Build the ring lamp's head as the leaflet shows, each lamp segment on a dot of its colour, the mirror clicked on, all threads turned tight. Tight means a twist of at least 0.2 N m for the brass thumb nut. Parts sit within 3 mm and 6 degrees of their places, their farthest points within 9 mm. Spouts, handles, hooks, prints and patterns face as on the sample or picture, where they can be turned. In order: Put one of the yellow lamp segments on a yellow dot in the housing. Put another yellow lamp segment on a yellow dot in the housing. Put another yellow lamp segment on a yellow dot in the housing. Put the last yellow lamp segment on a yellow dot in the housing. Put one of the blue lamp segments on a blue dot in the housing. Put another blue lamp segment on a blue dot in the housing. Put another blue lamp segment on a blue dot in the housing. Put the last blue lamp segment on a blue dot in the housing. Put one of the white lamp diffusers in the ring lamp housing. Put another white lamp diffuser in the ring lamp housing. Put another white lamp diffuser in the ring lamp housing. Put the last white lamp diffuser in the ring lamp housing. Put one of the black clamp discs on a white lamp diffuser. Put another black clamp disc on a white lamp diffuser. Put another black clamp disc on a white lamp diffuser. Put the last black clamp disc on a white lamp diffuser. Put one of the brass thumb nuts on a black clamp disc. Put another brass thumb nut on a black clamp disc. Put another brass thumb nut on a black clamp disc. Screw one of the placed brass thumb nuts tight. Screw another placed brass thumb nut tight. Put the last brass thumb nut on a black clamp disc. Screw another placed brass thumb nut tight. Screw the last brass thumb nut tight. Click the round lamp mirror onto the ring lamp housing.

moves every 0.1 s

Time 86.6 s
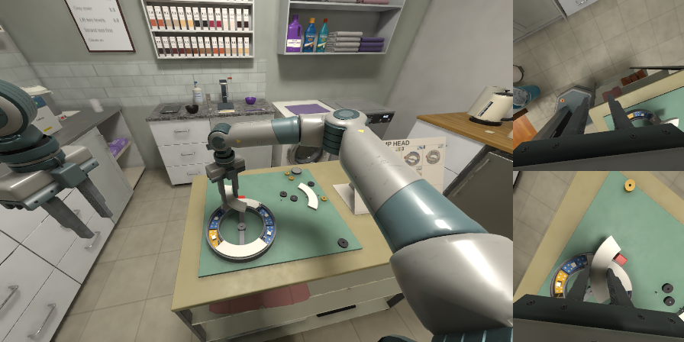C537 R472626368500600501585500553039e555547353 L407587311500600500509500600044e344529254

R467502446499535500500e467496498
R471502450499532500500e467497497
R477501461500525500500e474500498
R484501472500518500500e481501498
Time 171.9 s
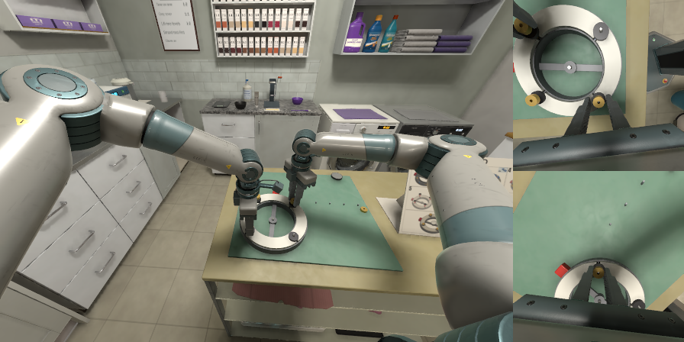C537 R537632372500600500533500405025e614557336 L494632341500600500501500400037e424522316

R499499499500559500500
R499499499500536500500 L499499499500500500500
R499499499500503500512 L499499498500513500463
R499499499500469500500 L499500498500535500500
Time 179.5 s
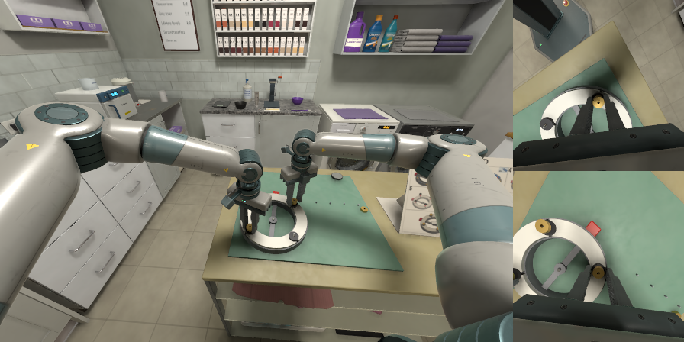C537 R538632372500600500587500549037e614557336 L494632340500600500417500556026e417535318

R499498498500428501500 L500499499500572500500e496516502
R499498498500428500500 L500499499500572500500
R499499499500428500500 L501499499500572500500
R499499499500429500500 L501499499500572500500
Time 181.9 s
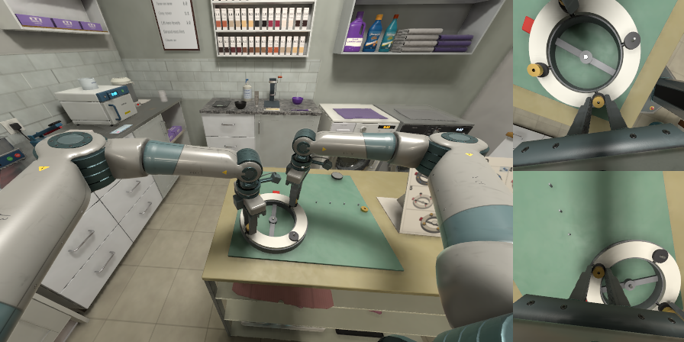C537 R538631371500600500446500416026e614555336 L494632340500600500546500411037e413548319

R499499498500544500500 L499499498500456500500
R499499499500562500500e499500501 L499499499500438500500
R499499499500569500500 L499499499500431500500
R499499499500571500500 L499499499500429500500
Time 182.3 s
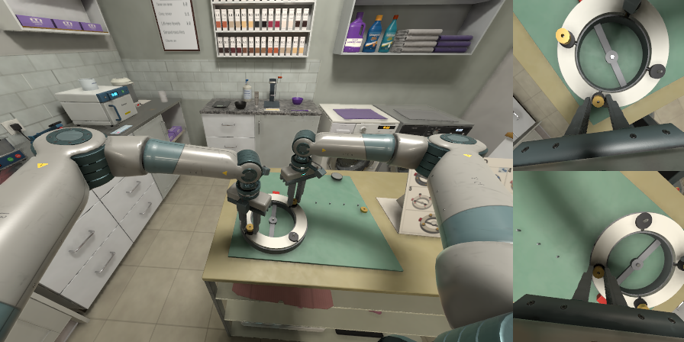C537 R537632372500600500404500471026e614556336 L494633340500600500593500463037e413546319

R499499499500571500500e498501501 L500499499500428500500
R499499499500572500500 L500499499500428500500
R500499499500572500500 L500499499500428500500
R500499499500572500500e499500501 L499499499500429500500e504494500
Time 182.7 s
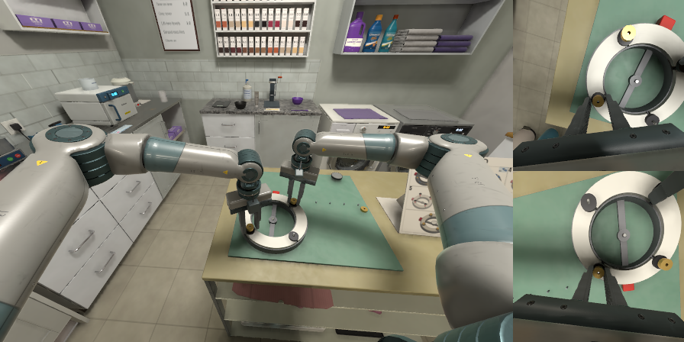C537 R537632372500600500415500553026e614556336 L494632340500600500589500546037e414544319

R500499499500571500500 L499499499500429500500
R500499499500571500500 L499499499500429500500
R499499499500572499500 L499499499500428500500
R499499499500572499500e498499502 L499499499500428500500e502492499
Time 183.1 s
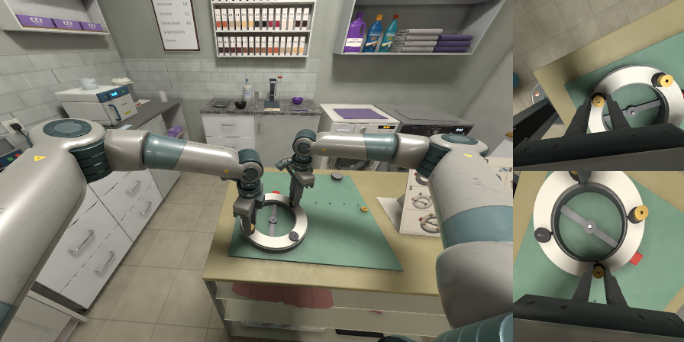C537 R538632372500600500484500599026e615556336 L494632341500600500524500597037e415542319

R499499499500572500500 L500499499501428500500
R499499499500571500500 L500499499501429500500
R500499499500571500500 L500499498501429500500
R500499499500572500500e499501501 L499499498500429499500
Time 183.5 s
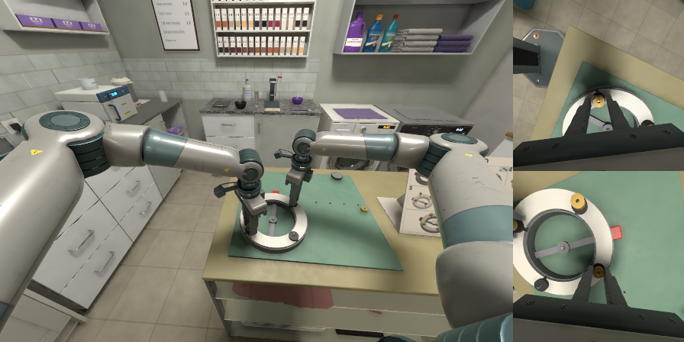C537 R537632372500600500564500577026e614556336 L494632340500600500443500582037e416538319

R499499499500572500500 L499499499500428499500
R499499499500572500500 L499499499500428500500
R499499499500571500500e498500501 L499499499500428500500e506488498
R499499499500571500500 L500499499500429500500
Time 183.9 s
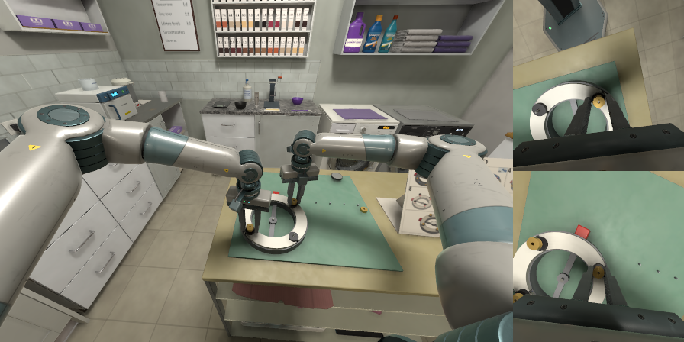C537 R537632372500600500600500503026e614557336 L494632340500600500401500510037e417535319

R499499498500572500500 L499499499500429500500
R499499498500572500500 L500498499500429500500
R499499498500572500500e499501501 L499499499500428500500
R499499499500571500500 L499499499500428500500
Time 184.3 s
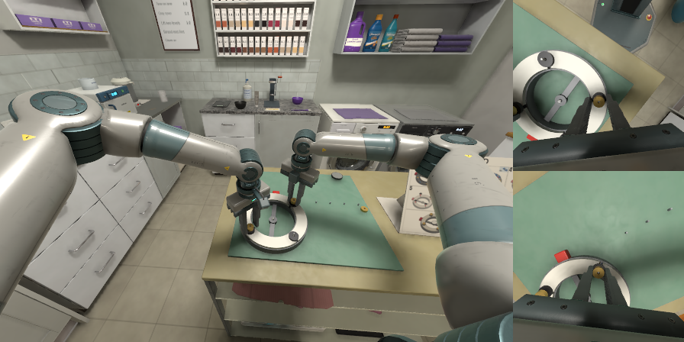C537 R537632372500600500567500426026e614557336 L494632340500600500427500432037e419530318

R499499499500571500500 L499499498500428500500
R499499499500571500500e498498501 L499499498500429500500
R499499499500557500500 L499499499500444500500e511487497
R499499499500534500511 L499499499500467500463
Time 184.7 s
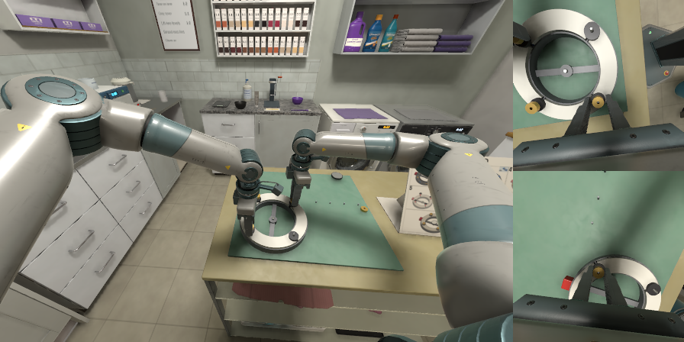C537 R537632372500600500498500400026e614556336 L494632340500600500494500400037e422525317

R499499499500500500500 L499498499500501500500
R499499499500466500500 L500499499500534500500
R500499498500443500500 L499499498500557500500
R500499498500432500500 L499499499500568500500
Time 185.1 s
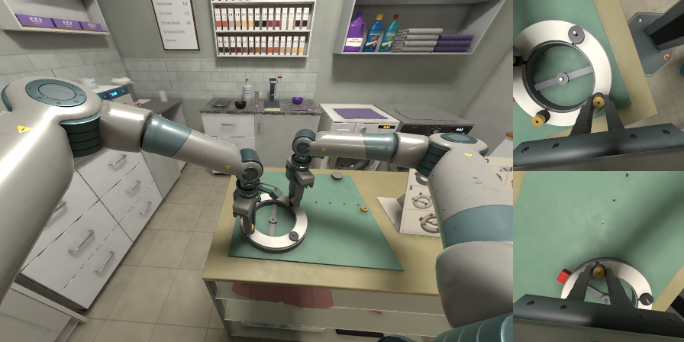C537 R537632372500600500536500407037e614556336 L494632340500600500457500410024e421525317

R500499498500429500500 L499499499500571500500
R499498499500429500500e498499501 L500499499500571500500e494514503
R499498499500429500500 L500499499500571500500
R499498499500429500500 L500499499500571500500
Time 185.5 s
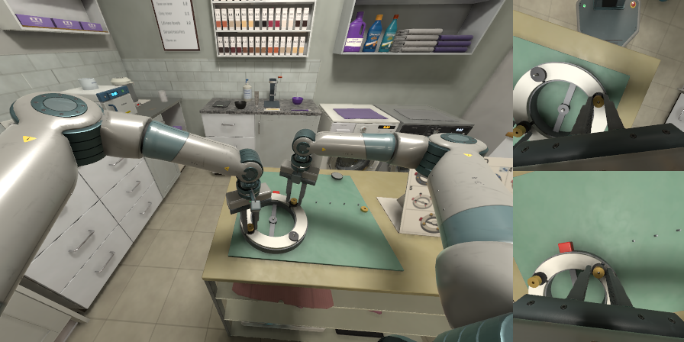C537 R538632372500600500594500465037e614556336 L494632340500600500404500472024e419531318

R500499499500428500500 L500499499500572500500
R500499499500428500500e499499501 L500499499500572500500e496512502
R500499499500428501500 L500499499500572500500
R499499499500429501500 L500499499500572500500
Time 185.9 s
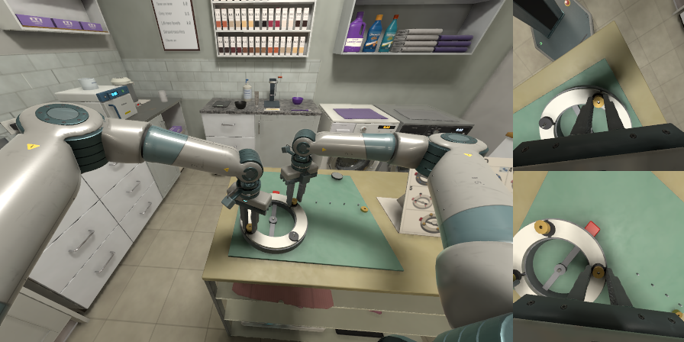C537 R538632372500600500588500548037e614556336 L494632340500600500416500555024e417535318

R499499499500429500500 L500499499500571500500
R499499499500428500500e498499501 L500499499500571500500e499511502
R499499498500428500500 L500499499500571499500
R500499498500428500500 L500499499500572499500
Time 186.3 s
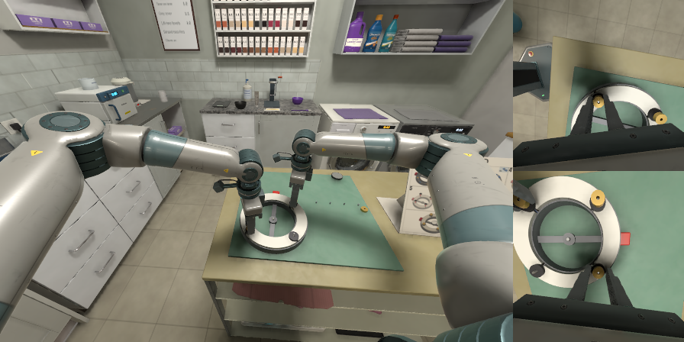C537 R538632372500600500522500598037e614556336 L494632340500600500486500599024e416538319

R500499498500429500500 L500499498500572499500
R500499499500429500500e499500501 L500499498500572500500e497510501
R499499499500429500500 L500499498500572500500
R499498499500428500500 L500499498500572500500
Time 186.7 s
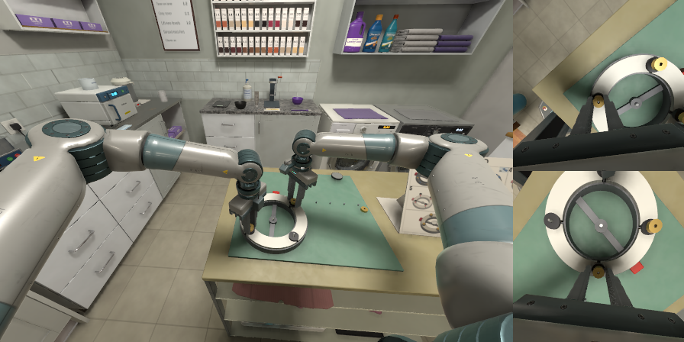C537 R538632371500600500441500581037e614556336 L494632340500600500566500575024e415542319

R499498499500428500500 L500499498500572500500
R500498499500428500500e498499501 L500499498500571500500e500508501
R500499499500429500500 L500499498500571500500
R500499498500429500500 L500499498500572500500
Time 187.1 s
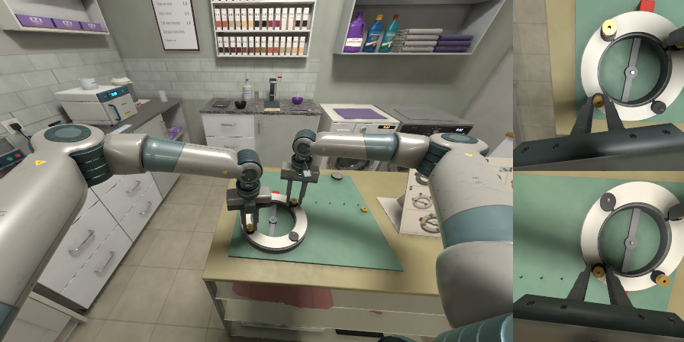C537 R538632372500600500400500508037e615556336 L494632340500600500600500500024e414544319

R499499498500429500500 L500499498500572500500
R499499498500428500500e498500501 L500499498500572500500
R499499499500428500500 L500499498500571500500
R499498499500437500500 L500499498500563500500
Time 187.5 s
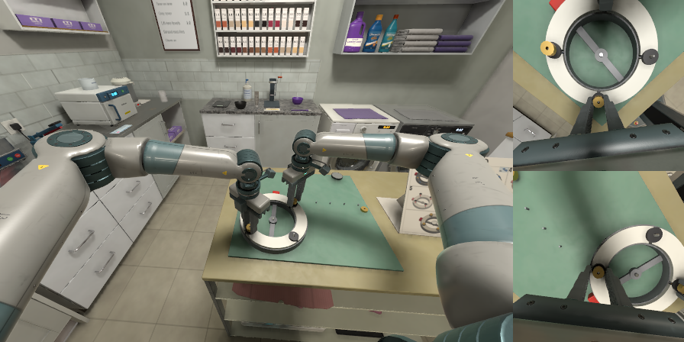C537 R538632371500600500428500430037e615556336 L494632340500600500566500425024e413547319

R500498499500459500500 L500499498500541500500
hold
hold
hold
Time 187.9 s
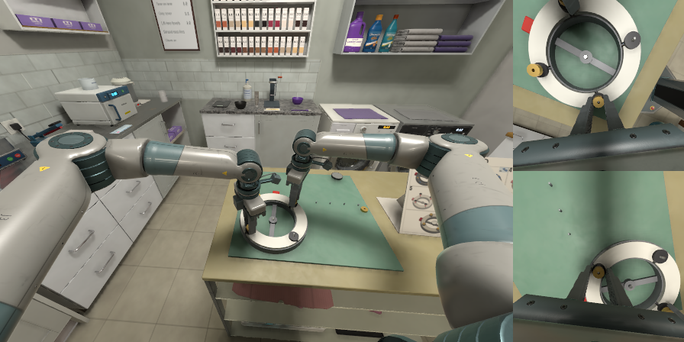C537 R538632372500600500448500414037e615556336 L494632340500600500545500411024e413548319

hold
R499499499500524500463e497499502 L500499498500479500513
R499499499500548500500 L500499498500458500500
R499499499500565500500 L499499499500442500500
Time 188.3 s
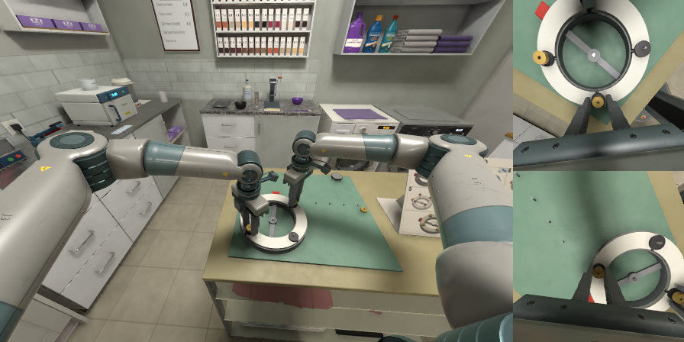C537 R538633372500600500423500436026e614557336 L494633340500600500569500427037e413548320

R499499499500570499500e498500501 L499500499500437500500e503496500
R499499499500571499500 L499499499500436500500
R499499499500571499500 L499499499500436500500
R500499499500571499500 L499498499500436500500
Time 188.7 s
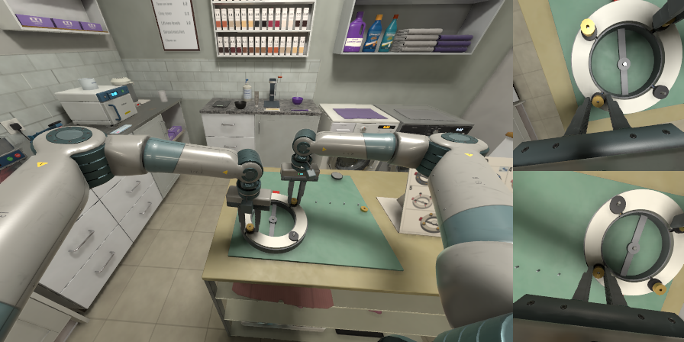C537 R537632372500600500401500515026e614556336 L494632340500600500600500495037e414545319

R500499499500572499500e499500501 L499499499500436500500
R500499499500572499500 L499499499500436500500
R500499499500572499500 L500499499500436500500
R500499499500572499500e499500502 L500499499500436500500e501494499
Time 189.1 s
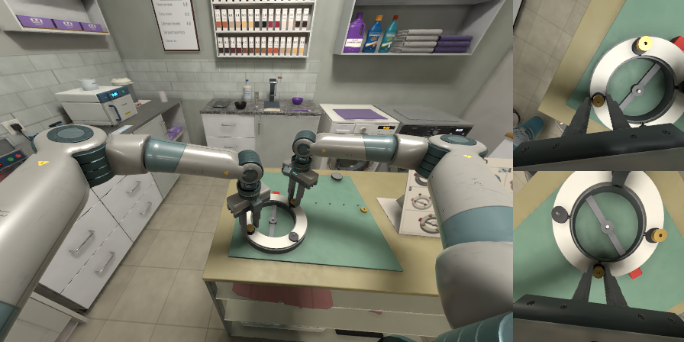C537 R538633372500600500446500584026e615557336 L494633340500600500576500565037e414545320

R500499499500572500500 L499499499500436500500
R500499499500571500500 L499499499500436500500
R500499499500571500500e499501501 L499499499501436500500
R500499499500571500500 L500499499501436500500
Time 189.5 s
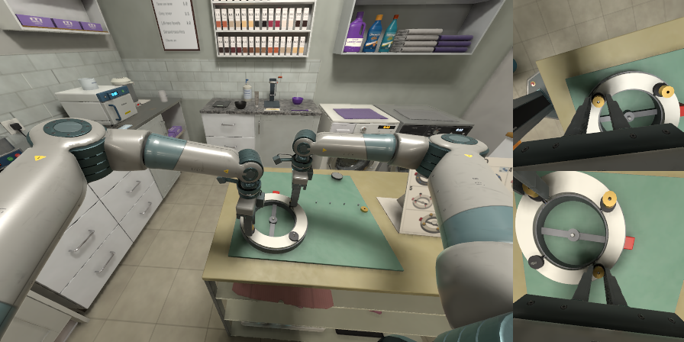C537 R538632372500600500528500596026e615557336 L494633340500600500509500600037e415542319

R500499498500572500500 L500499498501436500500
R500499498500572500500e498500502 L499499498500443499500e503499500
R500499498500572500500 L499499499500462499500
R500499498500572500500 L499499499500481500500
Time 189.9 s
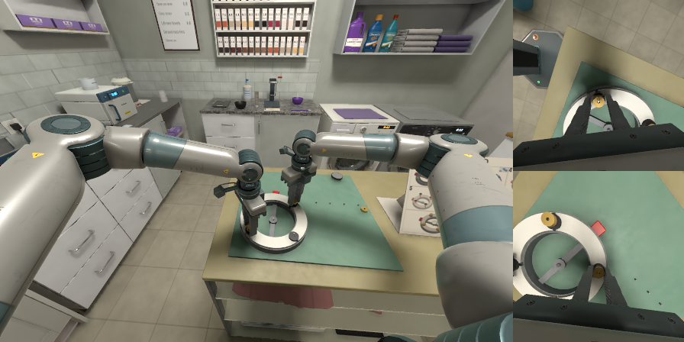C537 R538632372500600500591500542026e615556336 L494632340500600500451500587037e415540319

R499499498500572500500e498499501
R499499498500571500500 Le502498500
R499499498500571500500
R499499498500571500500
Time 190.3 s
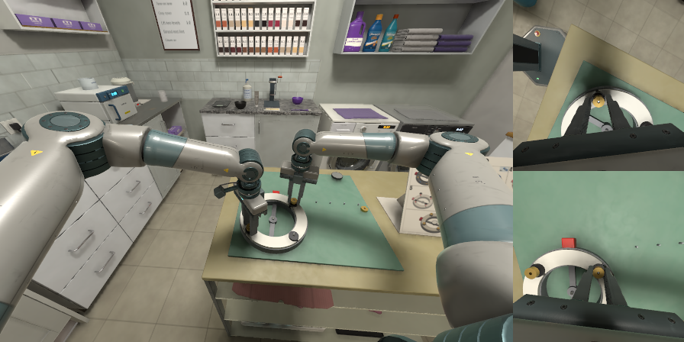C537 R538632372500600500591500459026e614555336 L494632340500600500449500586037e416538319

R499499498500572500500
R499499498500572500500
R499499498500572500500
R499499498500571500500e498500501
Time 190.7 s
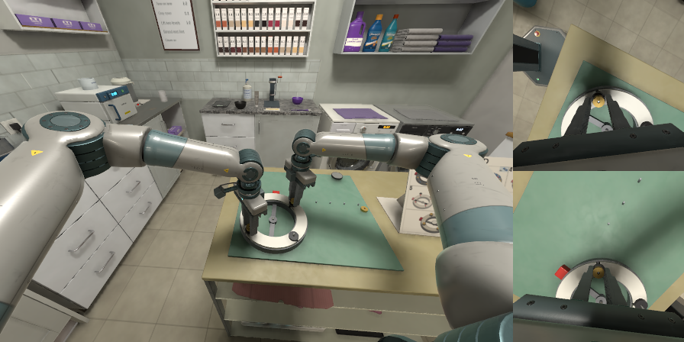C537 R538632372500600500529500404026e614556336 L494632340500600500449500586037e416538319

R499499498500554500500
R499499498500531500512 L499499499500501499463
R499499499500496500500 L499499499500516499500
R499499499500464500500 L499499498500537500500
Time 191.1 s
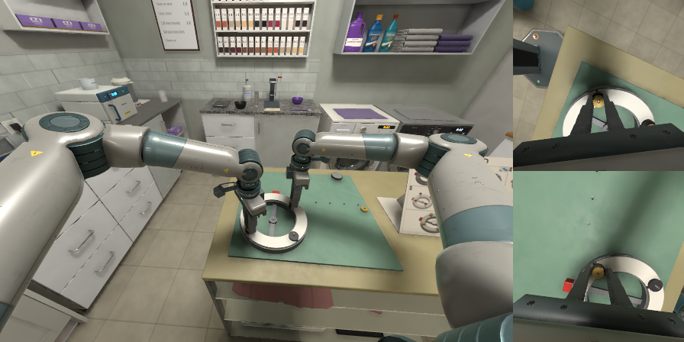C537 R537632372500600500501500400038e614556336 L494632341500600500458500591024e416539319

R499499499500442500500 L499499498500555500500
R500499499500433500500e499500501 L499499498500563500500e498509501
R500499499500431500500 L499499498500565500500
R500498499500430500500 L499499499500566500500
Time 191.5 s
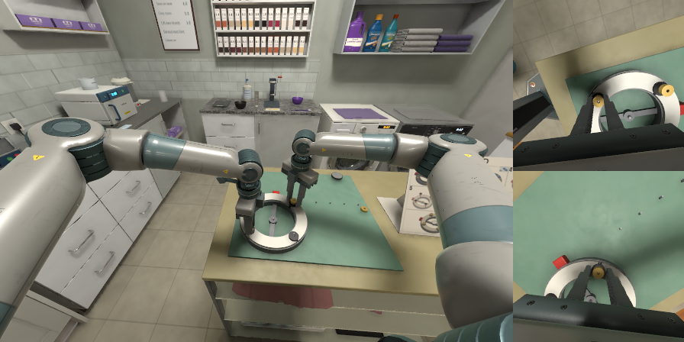C537 R538632371500600500571500430038e614556336 L494632340500600500529500596024e415541319

R499498499500430500500e498500501 L499499499500566500500
R499498499500430501500 L499499499500566500500
R499499499500430501500 L499499499500566500500
R499499499500430500500e499500500 L499499499500567500500
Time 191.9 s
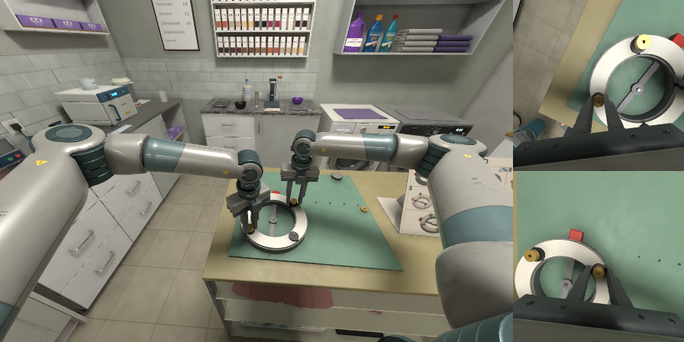C537 R537632372500600500600500506038e614557336 L494633340500600500588500547024e414544319

R499499499500430500500 L500499499500561500500
R499499499500430500500 L500499499500541500500
R499499498500430500500e500500500 L500499499500521500500
R500499498500430500500
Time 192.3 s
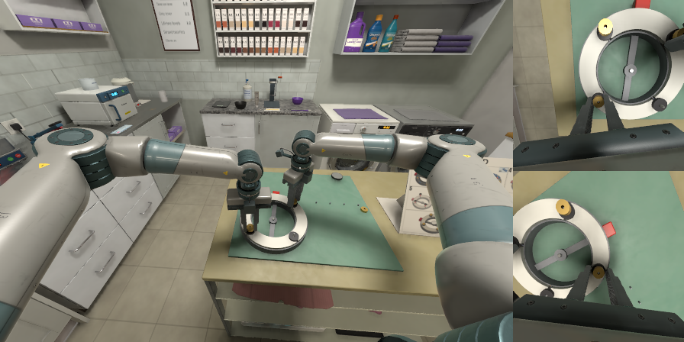C537 R537633371500600500563500578038e614557336 L494633340500600500600500506024e414546319

R500499499500430500500
R500499499500431500500e498500501
R499499499500431501500
R499498499500430501500
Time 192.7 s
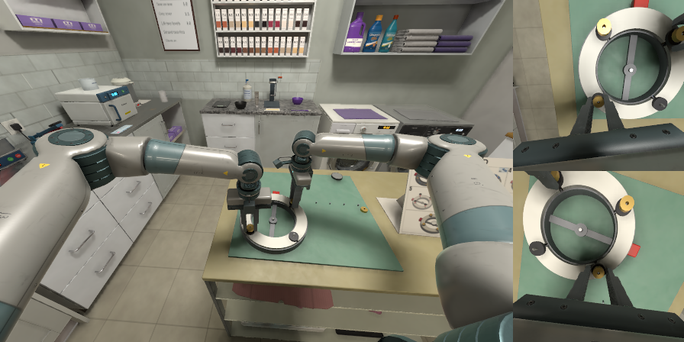C537 R538633372500600500485500599038e614557336 L494633340500600500600500505024e414546320

R499498499500430500500e498500501
R500499499500430500500
R500499499500431500500
R500499499500447500500
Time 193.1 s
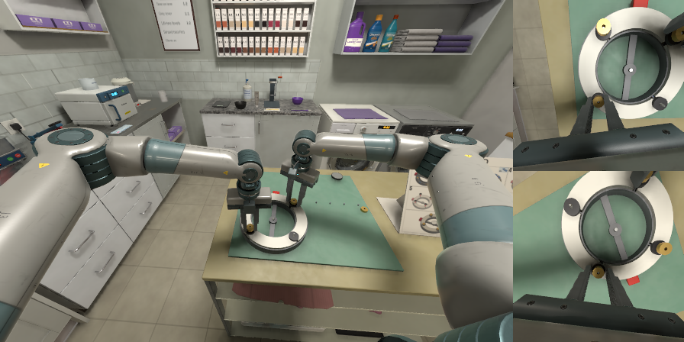C537 R538632372500600500417500556038e615557336 L494633340500600500600500504024e414546319

R500499499500469500500e498499501
hold
hold
R499498498
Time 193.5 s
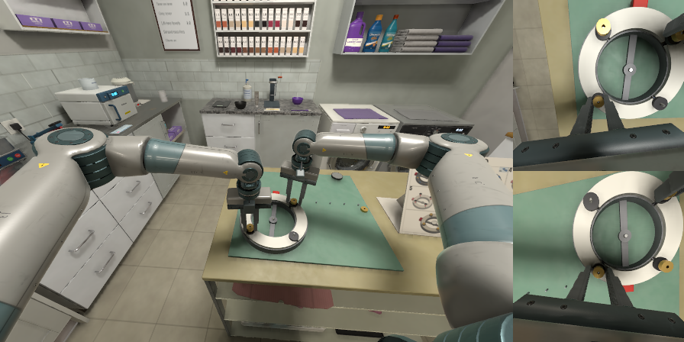C537 R538632372500600500409500541038e615556336 L494633340500600500600500504024e414546319

hold
L500499498500508500500
L500499498500529500500e500501500
L500499498500546500500
L500499499500540500500
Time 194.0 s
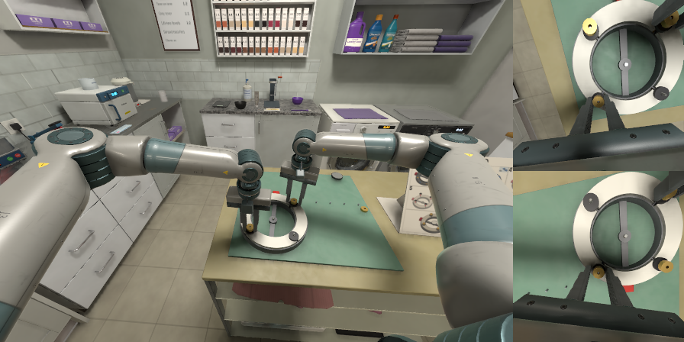C537 R538632372500600500409500541038e615556336 L494632340500600500598500479026e414546320

L500499499500523499500
hold
hold
hold
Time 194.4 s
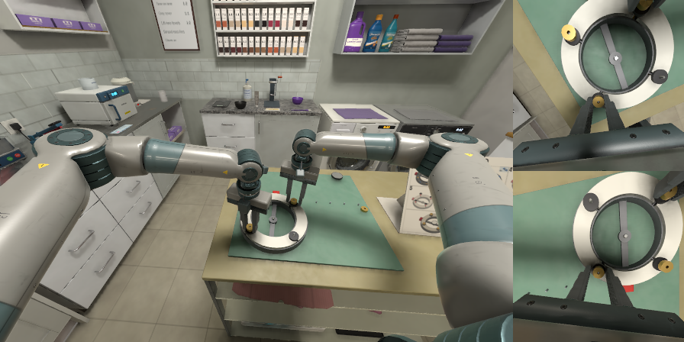C537 R538632372500600500409500541038e615556336 L494632340500600500592500461026e414546319

R499499499500504500463
R499499499500522500500
R500499499500544500500
R500499499500560500500e498500501
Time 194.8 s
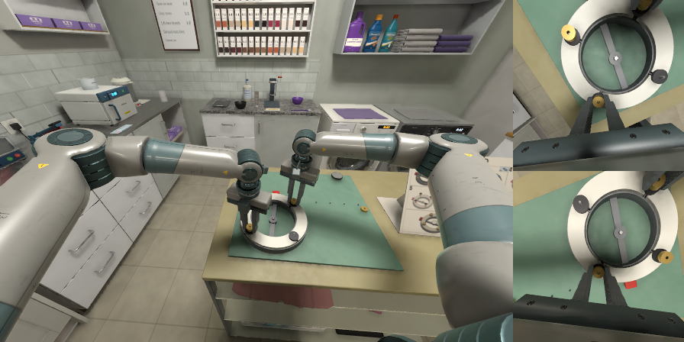C537 R538632372500600500420500560025e615556336 L494632340500600500592500461026e413546319

R500499499500566499500
R500499499500568499500
R499499499500568499500
R499499499500568499500e497501502
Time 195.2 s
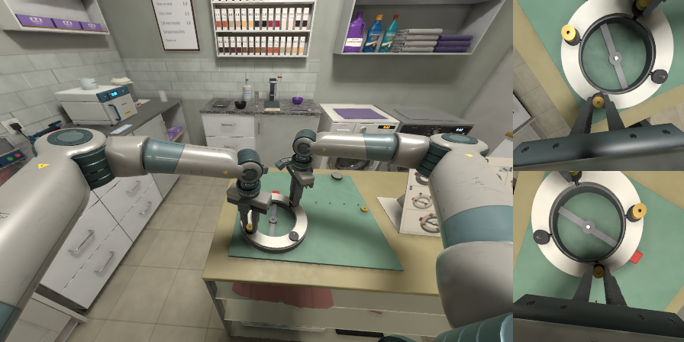C537 R538632372500600500487500599024e615556336 L494632340500600500592500461026e413546319

R499499499500568499500
R499499499500568499500
R499499499500568500500e498499501
R499499499500568500500
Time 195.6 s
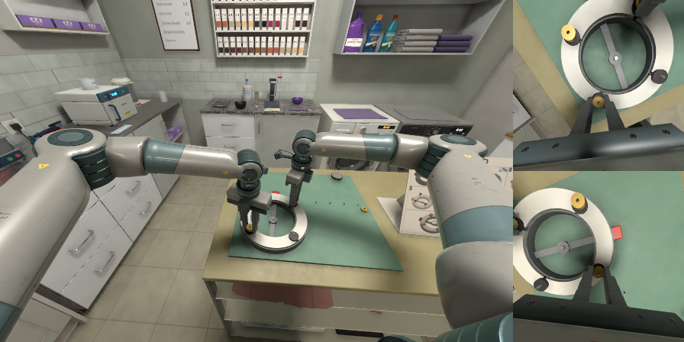C537 R538632372500600500563500578024e614557336 L494633340500600500592500461026e413546320

R499499499500568500500
R500499499500568500500
R499499499500569500500e498500501
R499499498500569500500
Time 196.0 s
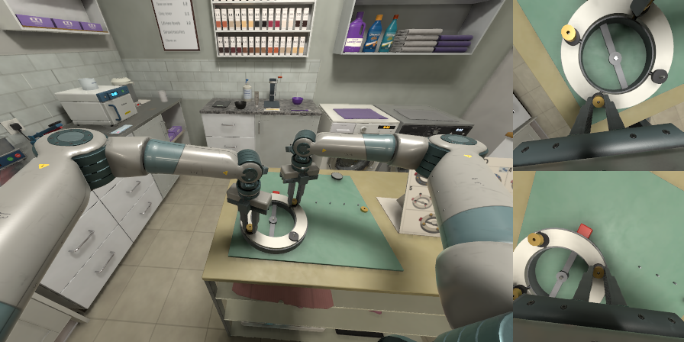C537 R538632372500600500600500510024e615557336 L494633340500600500592500461026e413546319

R499499498500566500500
R499499498500548500500
hold
R500499499500510500500
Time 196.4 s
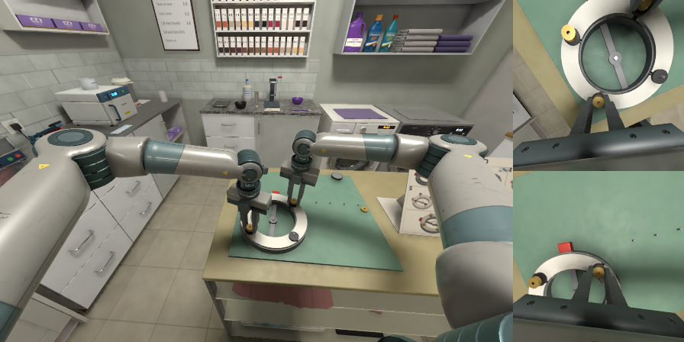C537 R538632371500600500588500452026e615557336 L494633340500600500592500461026e413546319

hold
hold
hold
R500499499500523500500
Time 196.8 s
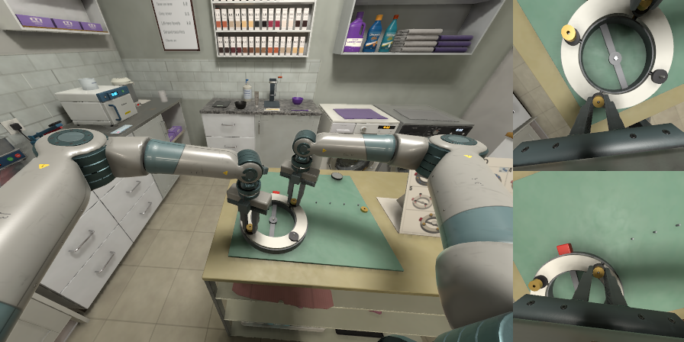C537 R538632372500600500587500450025e615557336 L494633340500600500592500461026e414546319

R500499499500544500500e497499501
R499499499500543499500
hold
R499499499500511500500
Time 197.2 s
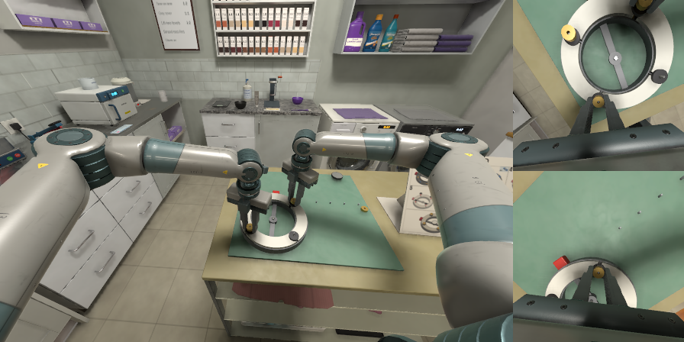C537 R538632372500600500560500420026e614556336 L494632340500600500592500461026e413546319

hold
hold
hold
R500498499500502500513 L500498499500500500512
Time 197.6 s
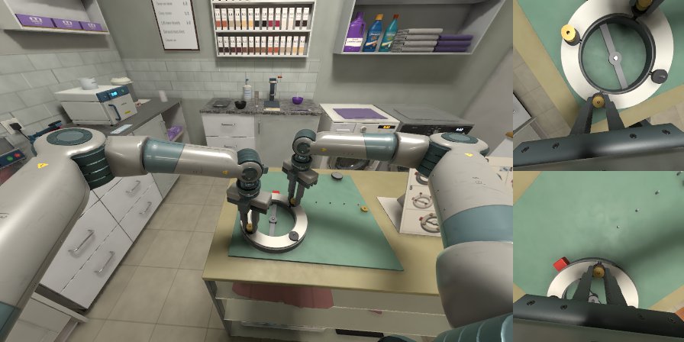C537 R538632372500600500558500419025e614556336 L494632340500600500592500460026e413546319

R500496499 L500497499500499500500
R500487498 L500495499500490500500
R502479498501498500500 L499492499500478500500
R513476498501487500500 L499489498500461500500
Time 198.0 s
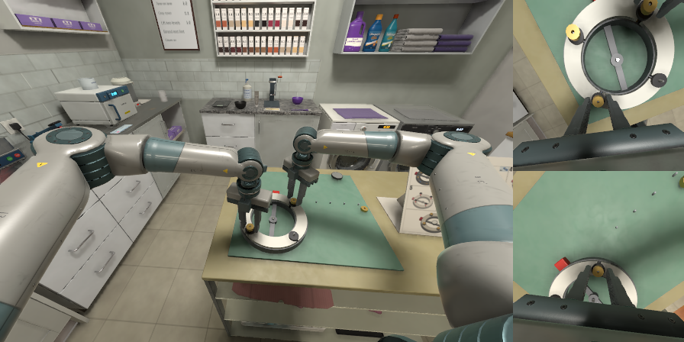C537 R538629371500600500557500418038e615554336 L494631340500600500595500470038e414545319

R527480498500475500500 L499486498500448500500e502486499
R539488498500467499500 L499484498500439500500
R544495498500463500506 L500483499501436500500
R545499498500461500500 L500483500500434500500
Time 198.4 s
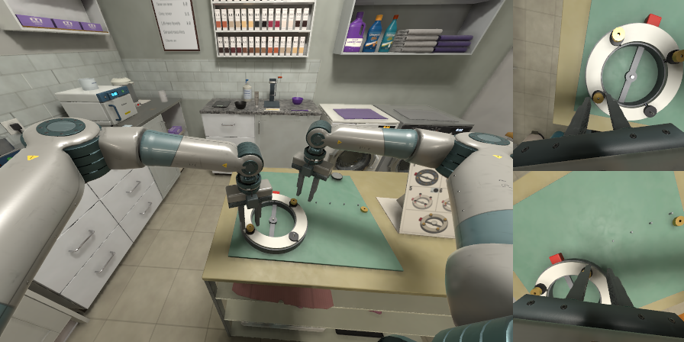C537 R549624371500600500581500442043e623553330 L494627340500600500593500536038e414540319

R545500498500460500500 L499484501500434500500
R545500498500460499500 L500488507500433500500e505485498
R545501498500460499500 L501494512500433500500e508487499
R545501498500461500500 L503497517501433500500
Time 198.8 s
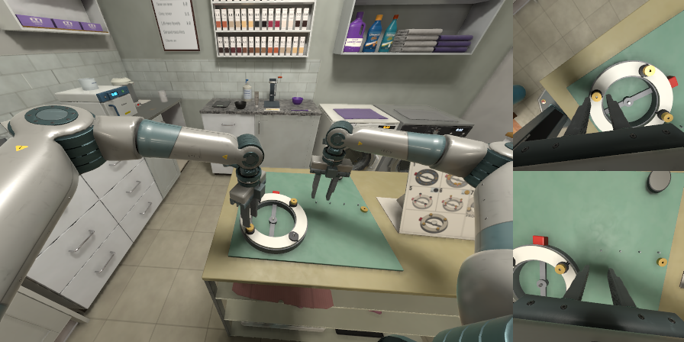C537 R565625371500600500599500486044e633555320 L494622343500600500540500592038e415535318

R545501498500461500500 L503499519500434500500
R545501498500460500500 L503499520501434500500
R545501498500460500500 L502500519501434500506
R545500498501460500500 L502500520501433500500
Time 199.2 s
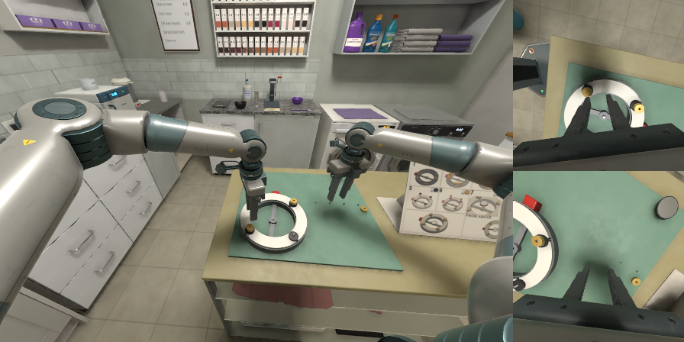C537 R581626371500600500595501533044e641556311 L495622350500600500463500593044e419532318

R546501498501461500500 L502500520500433500500e516494501
R547504498501461499500e516500476 L503500520500434500500e517494501
R547510498500461499500 L503499520501434500500e518493501
R546519498500465499500 L503499520501434500500e518494501
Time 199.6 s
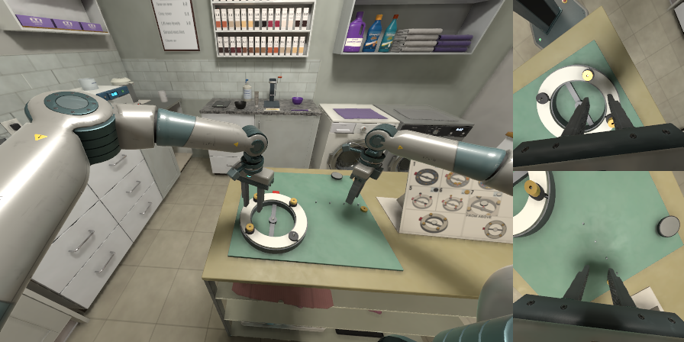C537 R597627371500600500570500572044e647556302 L496623357500600499407500538044e424530319

R543526497500471500500 L503500520501433500500e519493500
R535526497500478500500 L503500520501433500500e520494500
R526520498500485500500 L503499520501434500500
R514511498500491499500 L502499520501434500500
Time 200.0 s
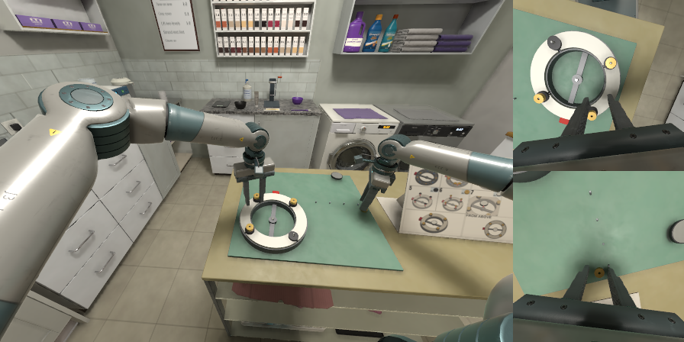C537 R610636370499600500546501589044e650558296 L497623364500600500408500460044e430527319

L502500519500434500500
L502500519500434500500
R499499499 L503499519500434500500
L503499519501436500500
